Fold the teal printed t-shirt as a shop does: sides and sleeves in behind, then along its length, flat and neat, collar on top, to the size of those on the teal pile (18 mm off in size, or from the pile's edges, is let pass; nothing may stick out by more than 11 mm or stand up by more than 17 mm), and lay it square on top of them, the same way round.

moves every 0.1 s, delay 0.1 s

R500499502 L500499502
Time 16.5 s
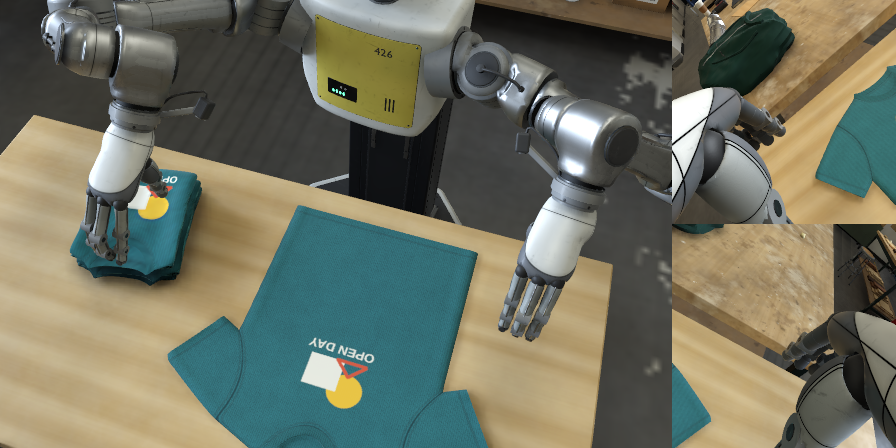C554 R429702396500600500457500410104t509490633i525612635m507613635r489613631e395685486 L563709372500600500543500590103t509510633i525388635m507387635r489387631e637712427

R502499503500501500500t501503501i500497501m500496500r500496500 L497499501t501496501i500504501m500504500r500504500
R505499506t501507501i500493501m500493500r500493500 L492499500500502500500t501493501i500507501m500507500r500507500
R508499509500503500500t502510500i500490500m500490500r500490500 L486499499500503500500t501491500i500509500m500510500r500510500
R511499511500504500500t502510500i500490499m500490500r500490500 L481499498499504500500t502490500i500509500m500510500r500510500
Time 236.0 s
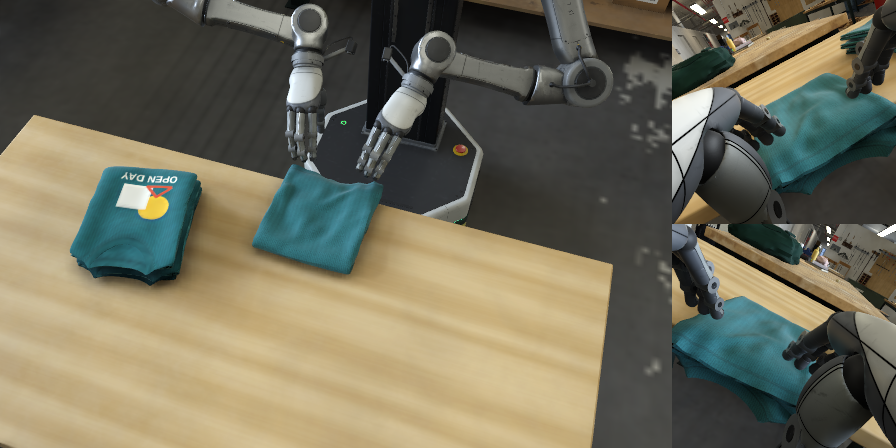C554 R488769499511591461476464410104t509490633i525613635m506612636r488614631e407726575 L518769489468591475534536587103t509510633i525388634m507387635r488387631e628756530

R503508508487500502500e505518511 L502508508488500506500e509511523
R503509507488500502500 L502509508488499506500
R503509506488500502500 L502509507489499506500
R503509506487500502500 L502509506489500506500
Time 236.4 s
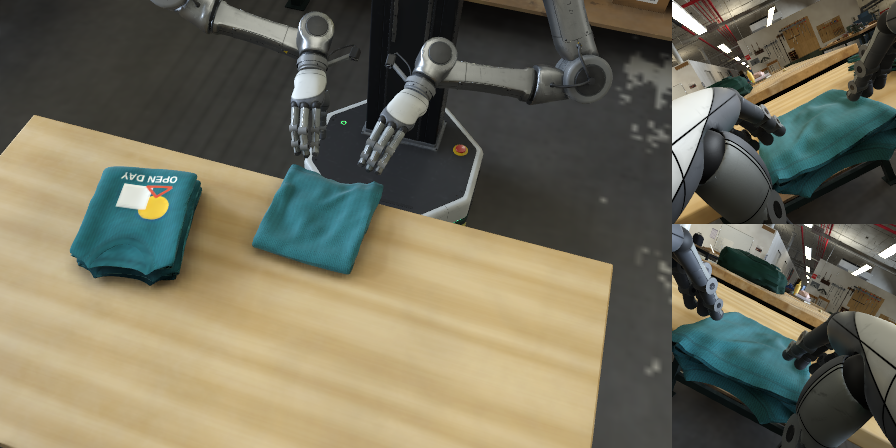C554 R489772501508583445478447418104t509490633i525613635m506612636r488614631e409734580 L518772491461582459530553579103t509510633i525388634m507387635r488387631e632761541

R502509505487500502500 L502509505488500506500
R502508504487500503500e506513507 L501509503488500506500
R501508503487501503500e507511504 L501509502488500505500e503506516
R500508502488501503500 L501508501488500505500e502505512
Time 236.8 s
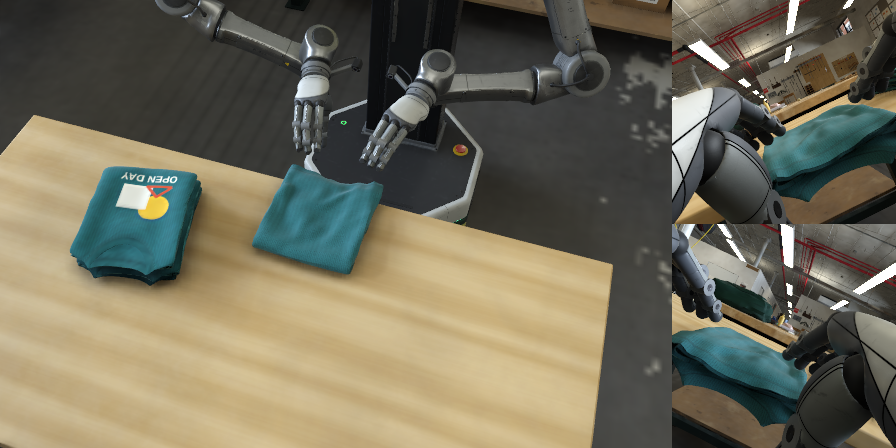C554 R489775502504571429480431430104t509490633i525613635m506612636r488614631e412740584 L518775492455571446525569568103t509510633i525388634m507387635r488387631e634765550

R500507500488500503500 L501508500488500505500e501504510
R499507500488500504500 L501508499489500505500e499503507
R498507499488500504500 L500507498489499505500e498501502
R498507498488500503500 L500507497488499505500e497501497
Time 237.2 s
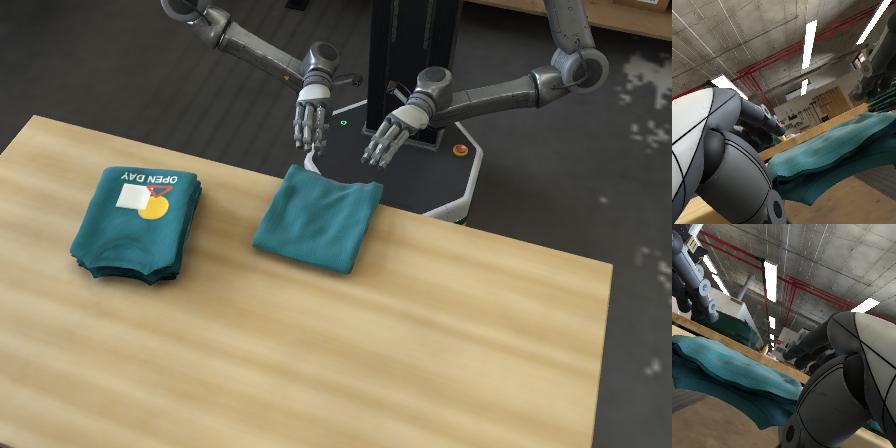C554 R489778501501557418484419444104t509490633i525613635m506612636r488614631e415744585 L518778491451557434519581555103t509510633i525388634m507387635r488387631e634766554

R497507497488500503500 L500507496488500505500
R497506497488501504500 L500506495489500504500
R497505496489501503500 L500505495490500504500
R497505496490500503500 L500505495491500504500
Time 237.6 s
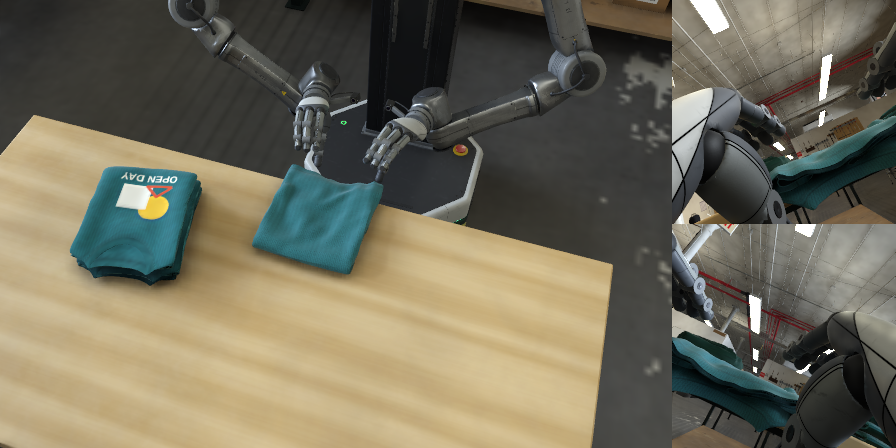C554 R487780499497541409487409460104t509490633i525613635m506612636r488614631e419748584 L518780489448541425513590541103t509510633i525388634m507387635r488387631e632766551

R498504496492500502500 L500504496492500503500
R498503497494500502500 L500503496494500502500
R498502498496500502500 L500502497495500501500
R499501499497500501500 L500501498497500501500
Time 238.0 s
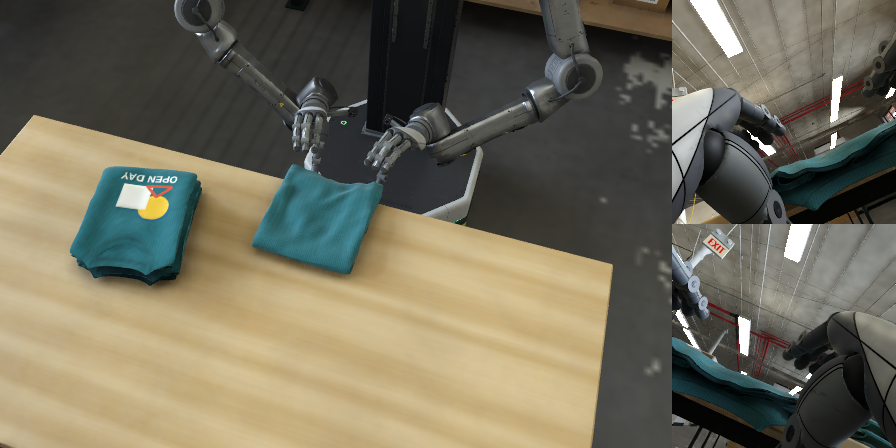C554 R486782497496532405490406469104t509490633i525613635m506612636r488614631e421749583 L518782487447531421510595531103t509510633i525388634m507387635r488387631e629766548

hold
L500499501499500500500
L500499501
hold
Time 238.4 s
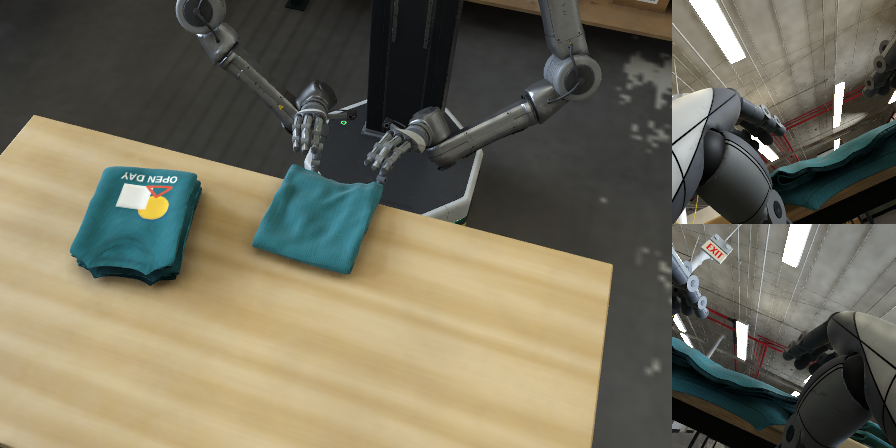C554 R486782497496531405490405470104t509490633i525613635m506612636r488614631e422750583 L518782486447530421509595529103t509510633i525388634m507387635r488387631e629766547

R500499500
R499499499499501500500 L500499499
R499499497 L499499497499500500500
R498499496498500501500 L498499496498500501500
R497499494 L498500494498500501500
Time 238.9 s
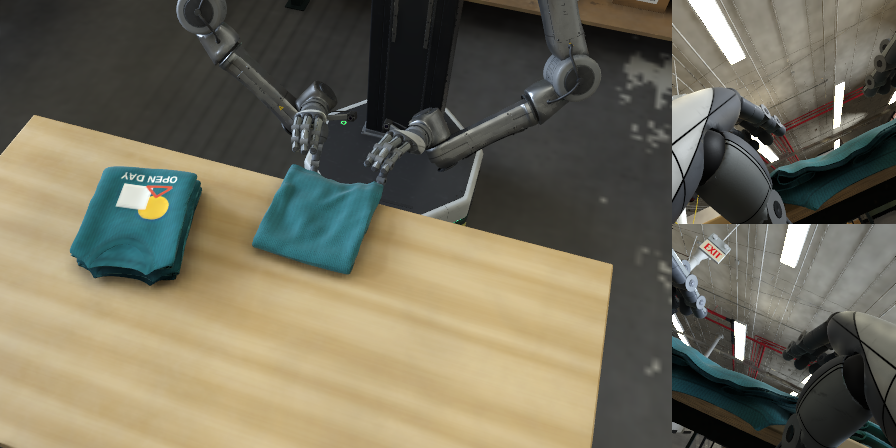C554 R486782496496530405490405471104t509490633i525613635m506612636r488614631e422750582 L518782485447529421509595528103t509510633i525388634m507387635r488387631e628766546

R496500492497500501500 L498500492498500501500
R496500490496500501500e504497491 L497499490497500501500
R495500488496500502500 L496499488496499501500
R495499486496500502500 L495500487496499501500
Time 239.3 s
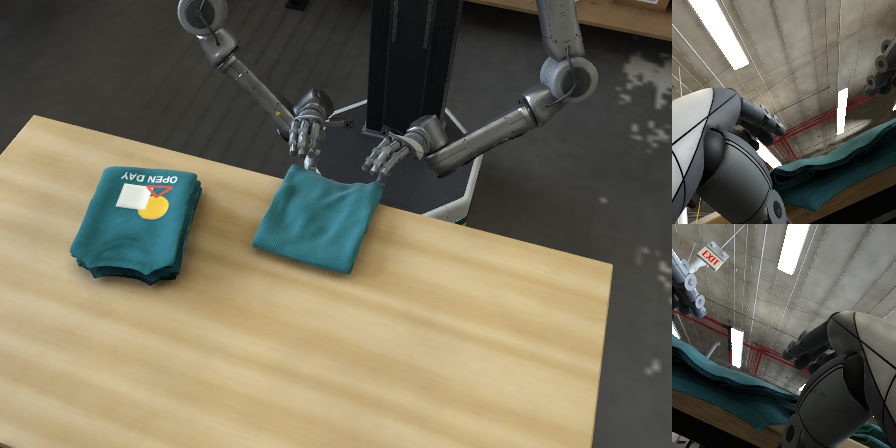C554 R484782492495525403492403476104t509490633i525613635m506612636r488614631e424749579 L516782481446525419508597524103t509510633i525388634m507387635r488387631e624765543

R495499488496500501500 L495500488496500501500
R495499490497500501500 L496499490496500501500
R496499491497500501500 L497499492
R497499493 L498499493498500500500
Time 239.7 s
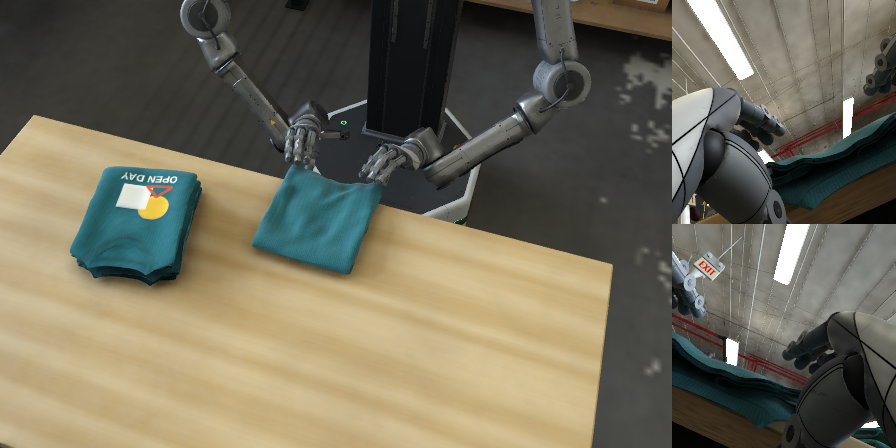C554 R482782486495519402494402481104t509490633i525613635m506612636r488614631e426749577 L515782476446519418506598519103t509510633i525388634m507387635r488387631e620765540

R498500495498500501500 L499500495498500500500
R499500497 L499500497
L499499499
hold
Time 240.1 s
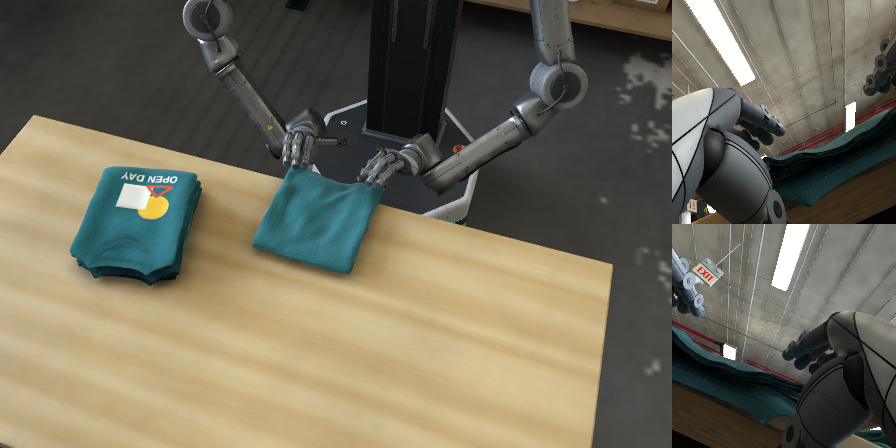C554 R481782484495517402495401484104t509490633i525613635m506612636r488614631e427749576 L514782474446517417506598517103t509510633i525388634m507387635r488387631e619765539

hold
R500499501
Rt501504501i500496501m500499500r500497500 Lt501496501i500505501m500503501r500502500
Rt501507501i500493501m500495500r500494500 Lt501493501i500509501m500506501r500505500
Rt502510501i500491501m500492500r500491500 Lt502490500i500511500m500509500r500508500
Rt502510500i500491500m500490500r500490500 Lt502490500i500510500m500510500r500510500
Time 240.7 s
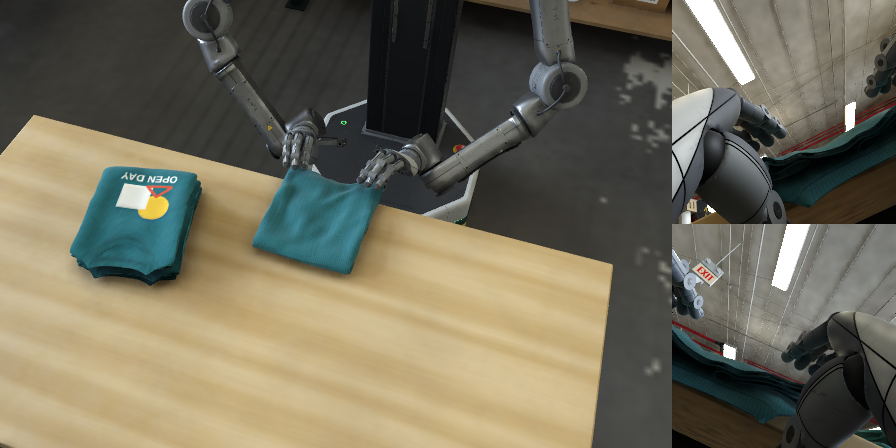C554 R481782484495517402495402483096t510496634i525606636m506609635r488609631e426749576 L514782474446518418506598517094t510504634i525395635m506392636r488391631e619765539

Rt502510500i500490500m500490500r500490500 Lt502490500i500509500m500511500r500510500
Rt502509500i500491500m500489500r500490500 Lt502490500i500510500m500511500r500510500
Rt502509500i500491500m500489500r500490500 Lt502490500i500511500m500511500r500510500
Rt502510500i500491500m500489500r500489500 Lt502490500i500511500m500510500r500511500
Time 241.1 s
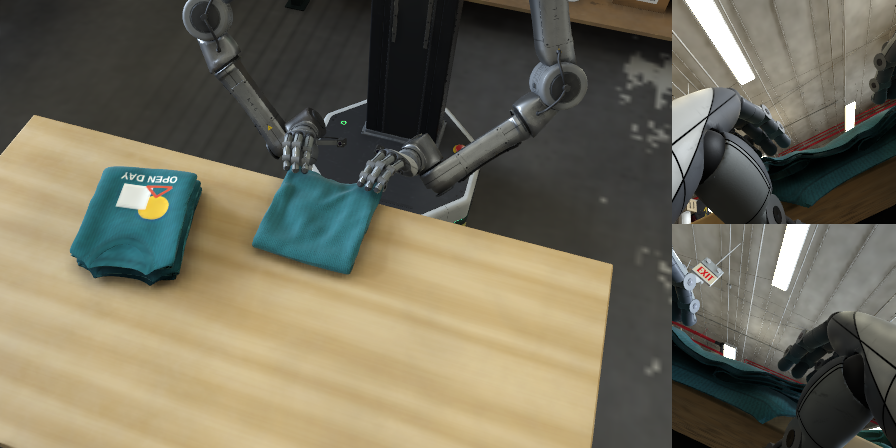C554 R481782484495517402495402483070t512508634i525594636m506595635r488595631e426749576 L514782474446518418506598517067t512491634i525408635m506406635r488404631e619765539

Rt502510500i500491500m500490500r500489500 Lt502491500i500505500m500510500r500511500
Rt500502500i500499500m500498500r500495500 Lt500497500i500505500m500505500r500505500
Rt501515498i500492499m500495499r500495500 Lt500498500m500504500r500504500
Rt500499500i500497500m500497500r500498500 Lt500495500i500504500r500504500
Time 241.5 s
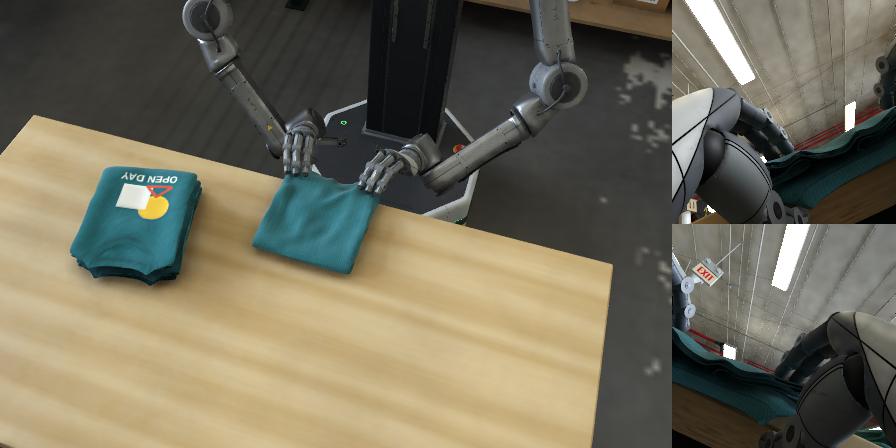C554 R481782484495517402495402483053t513517634i525586636m506586636r488585631e426749576 L514782474446518418506598517049t513483634i525417635m506416636r488415631e619765539

Rt500499500i500498500m500499500r500498500 Lt501479496i499511498m500507498r500507500
Rt499496501i500500499m500499500 Lt503466491i498519496m500512497r500507500
Ri500499500 Lt502477494i499514497r500507500
Rt500501500 Lt499495500i500505500m500506500r500508500
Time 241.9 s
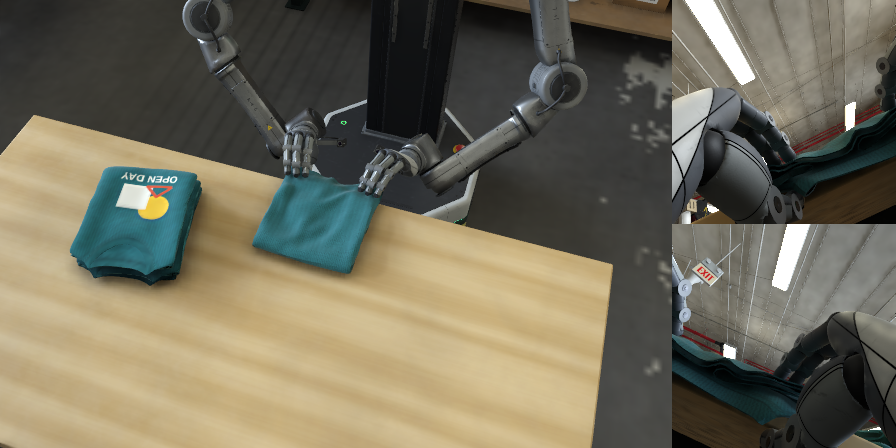C554 R481782484495517402495401484047t513519634i525582635m506583635r488582631e426749576 L514782474446518417506598517011t518457629i524432633m506426634r489423631e619765539

Lt497507504m500504501r500508500
Lt497508503i500501501r500506500
Lt498506502m500504500r500506500
Lt499504501m500503500r500506499
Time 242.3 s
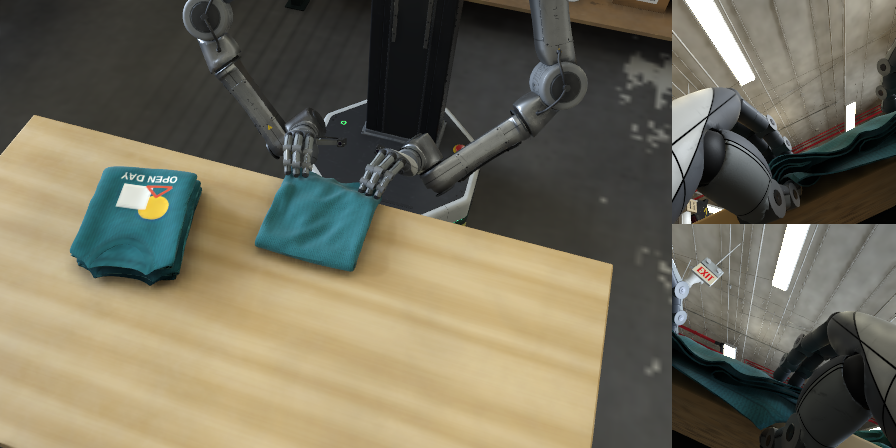C554 R481782484495517402495401484045t514520634i525581636m506582635r488582631e426749576 L514782474446517417506598517015t517462632i524433634m506429635r489430632e619765539

L500500500500500501500t499503501i501500501
Lt499503501i501499501r500505499
L500501500500500500500
Lm500502500r500502499
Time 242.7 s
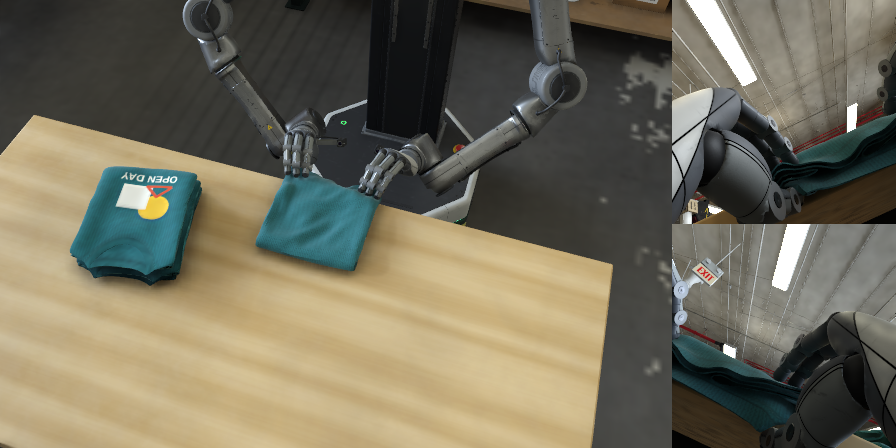C554 R481782484495517402495401484045t514520634i525581636m506582635r488582631e426749576 L514782474446516417505599516020t516467634i525432635m507430635r488431632e619765539

Lt500501500r500503499
hold
Lt500501500r500502499
hold
hold
Lr500502499
hold
Lr500501499
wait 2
R500498500t501503500i500495500m500497500r500497500 L499499500t500492499i499504499m500505499
R500497501t501505500i500494500m500495500r500495500 L499498500t502479493i498511496m500509497r500503499
R500496501i500494499 L500497500t504467486i498518493m499512495r500505499
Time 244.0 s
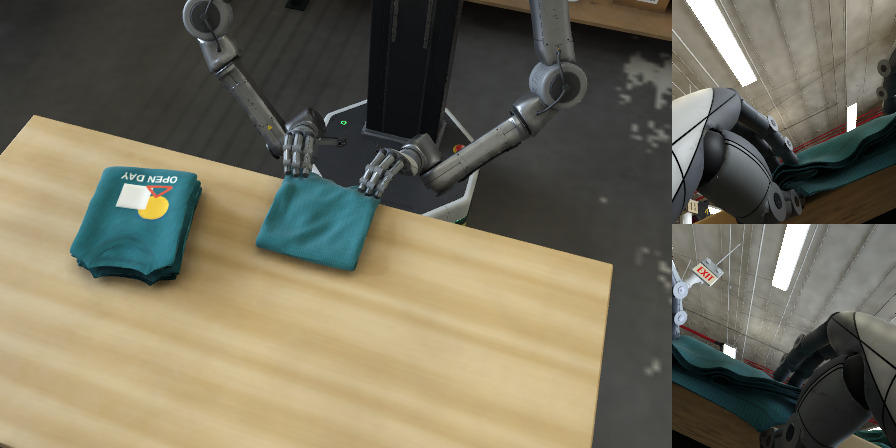C554 R481781484495517402495401484042t514522634i525579636m506581635r488580631e426749576 L514781474446517417505599516014t516464633i524434635m507431635r488431631e619765539

R501495501t501504500i500493499m500495500r500496500 L500496500t503470485i498518493m499513495r500505499
R501495501t501504500m500495500r500496500 L500496500t502475487
R501495501t501504500i500496500m500495500r500496500 L500496500t502475487i498519492r500503499
R500494501t501504500i500497500m500495500r500496500 L500496500t502475487i498520492m500512496r500503499
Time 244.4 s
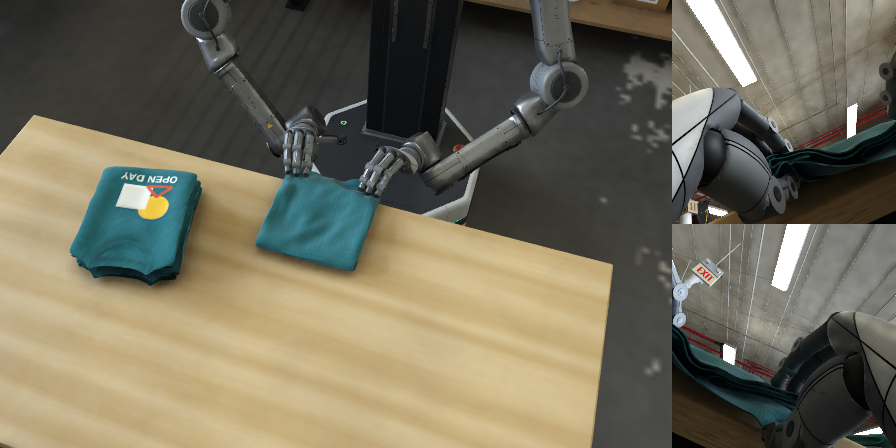C554 R481780484495517402495402483029t515527634i525571635m506574635r489575631e425748576 L514780474446517417505599516002t518454630i524436634m506434634r488436630e620764538

R500494501t501504500i500497500m500495500r500496500 L501496500t502474487m500513496
R500496500t501504500i500496500m500495500r500496500 L501496500t503474487i495520492m500513495
R501497500t501504500i500496500m500495500r500496500 Lt503473486i495521491m499514494r500501500
Rt501504500i500496500m500495500r500496500 L500498501t503472486i496522491
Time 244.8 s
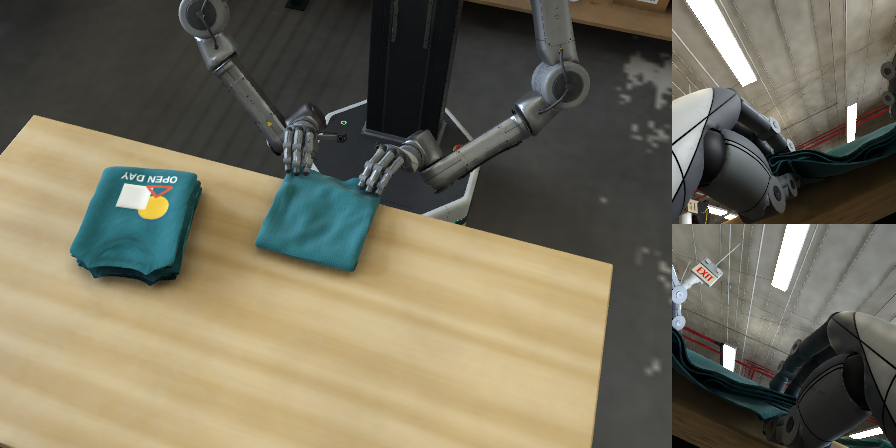C554 R481778484495517402495402483019t515532634i525567635m506568635r489570631e425747576 L514778474446517417505598517001t518454631i524437635m507436635r488439629e620764538

R500498501t501504500i500496500m500495500r500496500 Lt503472485
Rt501504500i500496500m500495500r500496500 Lt503472485i501523490r500501500
R500499501t501504500i500496500m500495500r500496500 Lt503472485
Rt501504500i500496500m500494499r500496500 Lt503472485
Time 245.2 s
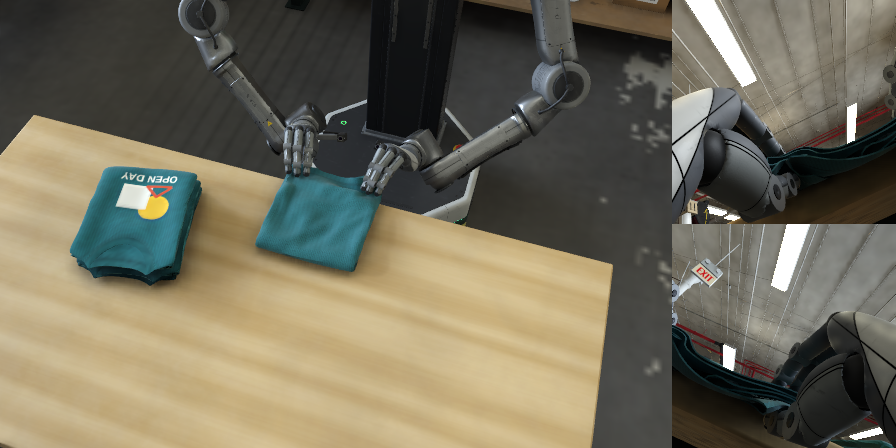C554 R481778484495517402495402483010t516536634i525562635m506562636r489565631e424747576 L514778474446517417505598516000t518453631i522436635m506437635r488440629e620764538

Rt501504500i500495500m500494499r500496500 Lt503472485i498524490m500513494r500501500
Rt501505500i500494500m500493499r500496500 Lt503472485
Rt501506500i500493500m500493499r500495500 Lt503472485
Rt500502499i499492498m500497498r500495500 Lt503471484r500501500
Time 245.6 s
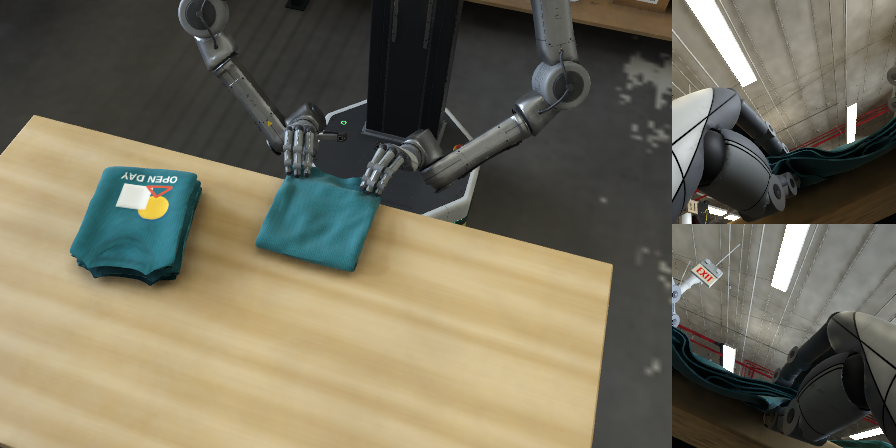C554 R481778484495517402495401484006t516537635i526559637m506560637r489560631e424747576 L514778474446517417505598516000t518454631i518437635m506438635r488441629e620764538

Rt502512496i498492497m500493497r500494500 Lt503471484m500513494
Rt504529490i496484494m499489495r500493500 Lt503471484r500501500
Rt506542481i494477490m499485493 Lt503471484
Rt506544477i493474487m499483491 Lt503471484r500501500
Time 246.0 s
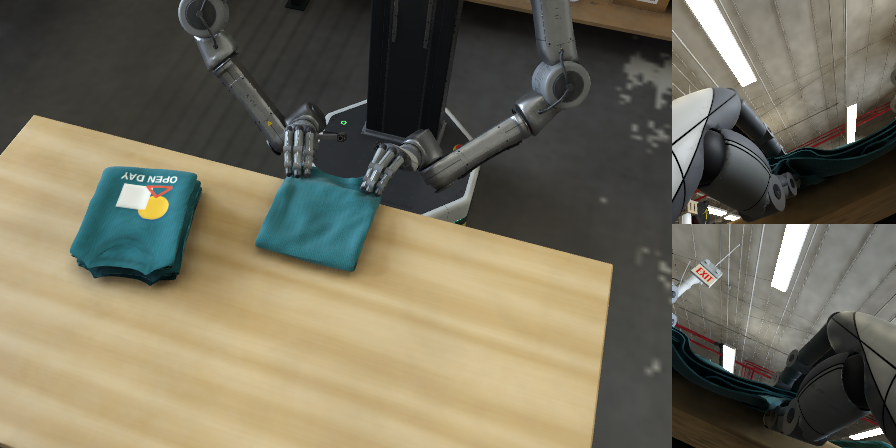C554 R481777484495516401495401484004t516538635i526557637m506560637r488555633e424747576 L514778474446517417505598516000t518454631i518437635m506438635r488442629e620764538

Rt506544477r501490495 L500500500t503471484i503524489
Rt506544477 Lt503471484r500501500
Rt506544477 Lt503471485r500501500
Rt506544477i493474487r500493496 Lt503471484
